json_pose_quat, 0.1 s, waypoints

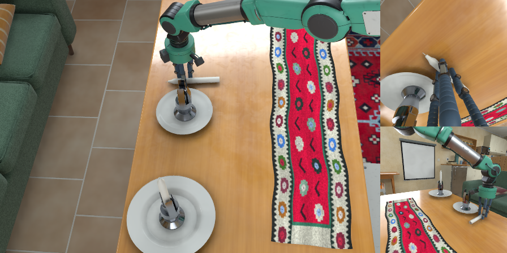R 924 -432 567, 0 0 -100, 8 -100 0, 31. Camera 708 576 1828, 12 -53 -84, -99 -9 -8
{"arm": {"position": [0.924, -0.432, 0.567], "rotation": [0.001, 0.999, 0.040, 0.000], "gripper": 0.031}}

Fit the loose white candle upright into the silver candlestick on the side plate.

{"arm": {"position": [0.925, -0.431, 0.586], "rotation": [0.003, 0.999, 0.038, 0.002], "gripper": 0.021}}
